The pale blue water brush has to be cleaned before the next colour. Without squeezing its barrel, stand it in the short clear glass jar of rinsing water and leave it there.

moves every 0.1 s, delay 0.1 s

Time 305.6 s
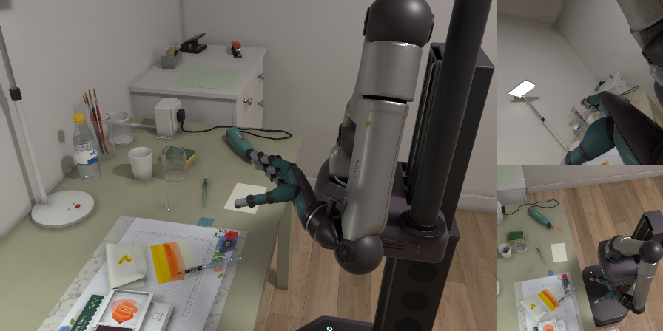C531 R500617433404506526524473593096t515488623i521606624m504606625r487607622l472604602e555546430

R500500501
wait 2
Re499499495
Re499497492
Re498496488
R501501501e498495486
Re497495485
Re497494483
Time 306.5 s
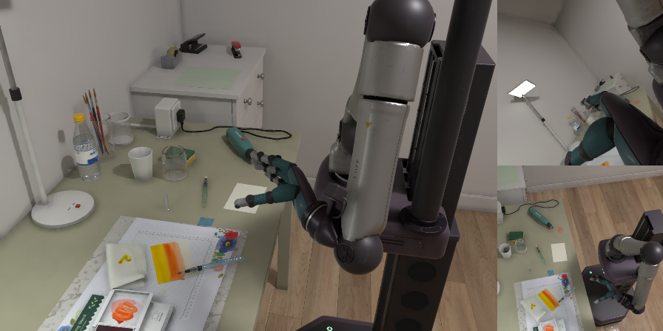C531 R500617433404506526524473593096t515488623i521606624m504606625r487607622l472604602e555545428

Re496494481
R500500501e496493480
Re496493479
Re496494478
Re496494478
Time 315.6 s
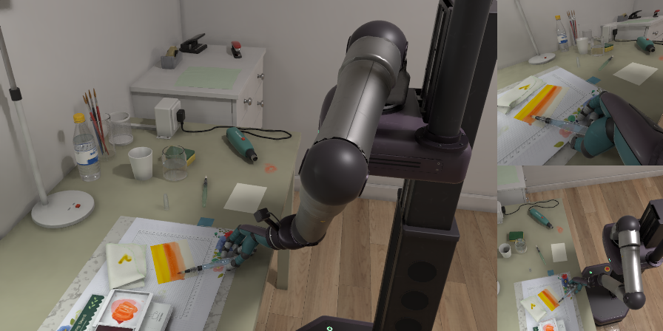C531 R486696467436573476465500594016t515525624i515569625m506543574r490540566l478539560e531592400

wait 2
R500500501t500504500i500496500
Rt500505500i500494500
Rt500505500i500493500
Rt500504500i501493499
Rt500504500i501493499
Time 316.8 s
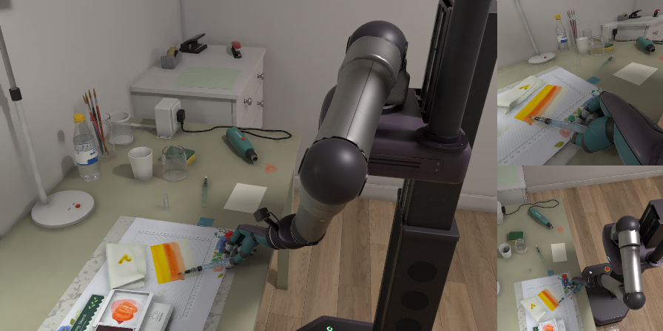C531 R486696467436573476465500594005t515531625i516560626m506543574r490540566l478539560e531592400

Rm500500497r500500497
hold
hold
R493494502m500500498r500501499l500501499
R484488503
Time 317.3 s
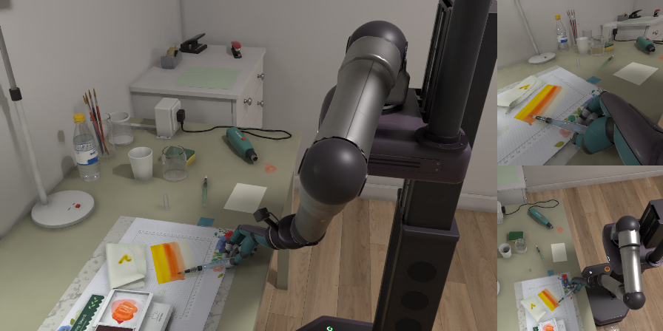C531 R486696467436573476465500594005t515531624i516559625m506544571r490540563l479539557e531592400

R473480508503500501500
R466474513506500503500
R462467523512499505500
R461462534517498506500
R466460543521497506500
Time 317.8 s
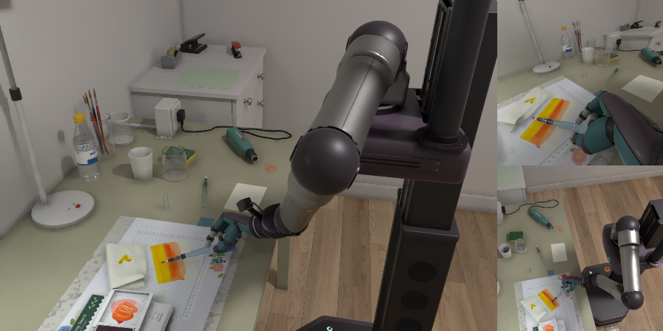C531 R475687471434573481464492593005t515531624i516559625m507544569r490541562l479540556e528588400

R472461549524497506500
R479463551525497505500e495518507
R484465553526498503500e486516511
R489466554526498502500e474511516
R493467554526498500500e461504523
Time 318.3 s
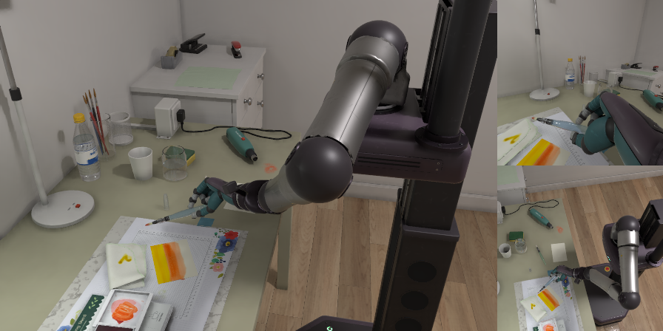C531 R464673491430571502462461584005t515531624i516559625m507544569r490541562l479540556e526592402

R496468553526498498500e452497529
R498468553525498496500e447492535
R499469552525498495500e454495533
R500470551525498494500e462500532
R501470549524498492500e470502528
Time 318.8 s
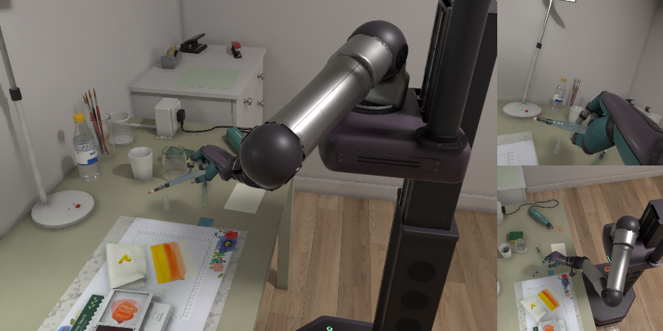C531 R462660512432570524458437565005t515531624i516559625m507544569r490541562l479540556e509592413

R502471549524498490500e477507525
R501472548523499489500e480507523
R501473547523499487500e483508522
R500474546522499486500e486510521
R500475545521499485500e485508522
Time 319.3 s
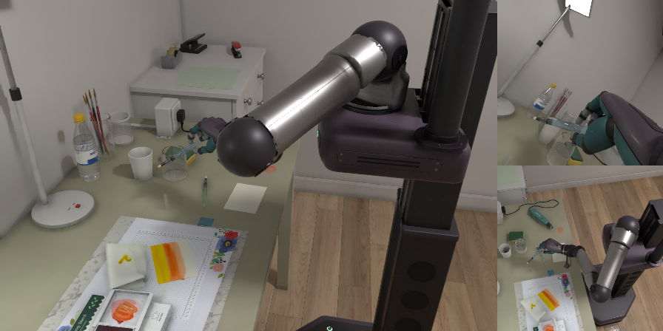C531 R462649531441567545447426541005t515531624i516559625m507544569r490541562l479540556e499594423

R498477544519499484500e486508522
R497479544518499482500e487509522
R495481543517500481500e489509522
R494484543517500480500e489509522
R492488542515500479500
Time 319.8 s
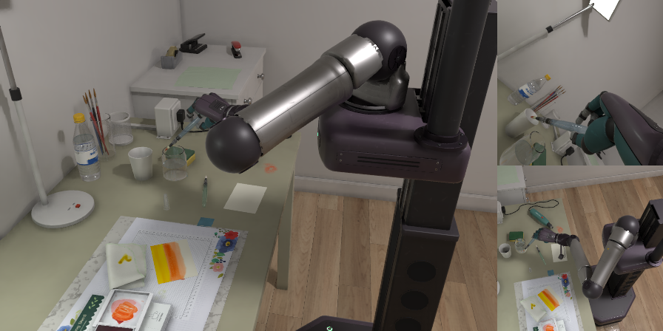C531 R460641549456566561429433522005t515531624i516559625m507544569r490541562l479540556e493598432

R490492542514500479500
R489497538512500480500
R489502534510500482500
R491507527507500486500
R494509521504500491500
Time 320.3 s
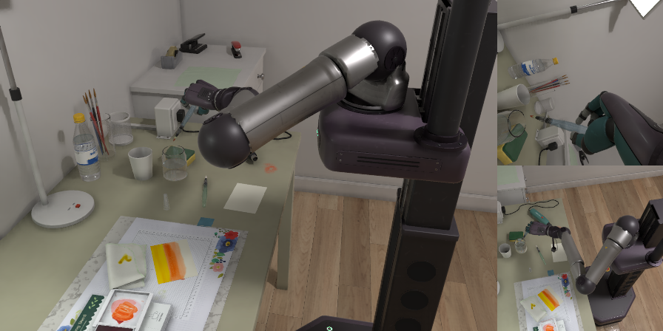C531 R456639564473564572414451511005t515531624i516559625m507544569r490541562l479540556e489600441

R497508514502500495500
R499504507
hold
hold
hold
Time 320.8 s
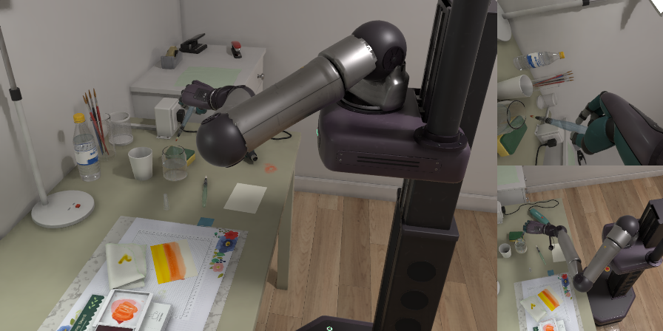C531 R455642569477563574411456510005t515531624i516559625m507544569r490541562l479540556e488602445

hold
R498508500e498497502
R495516500e498498502
R492526499e497498505
R489533499500500499500e497500507
R488538499e497502509
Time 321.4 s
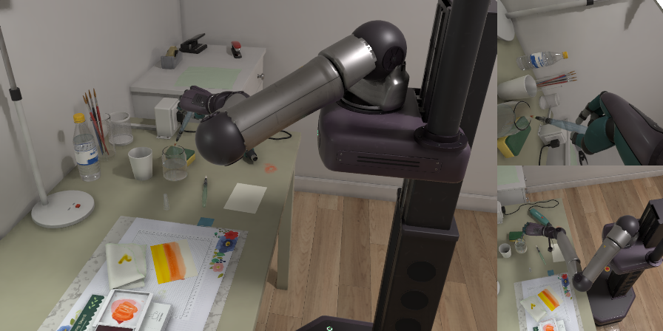C531 R453647568477563574411456510005t515531624i516559625m507544569r490541562l479540556e487602445

R487540500e497504511
R487541500e495501515
R488540500e495502516
R489536501e495502516
R491530501e497504513
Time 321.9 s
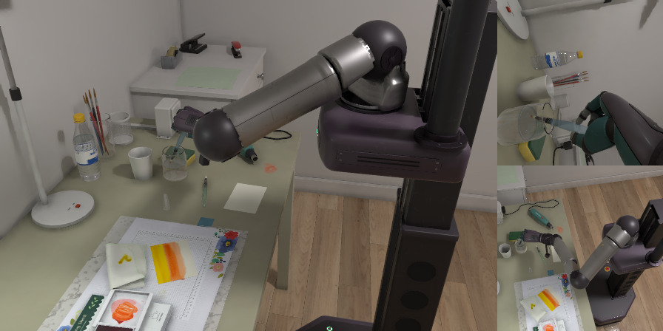C531 R448662568478563574410457510005t515531624i516559625m507544569r490541562l479540556e486602450

R494523501e497502511
R496516500e497500509
R498510500e497498507
Re498498504
hold
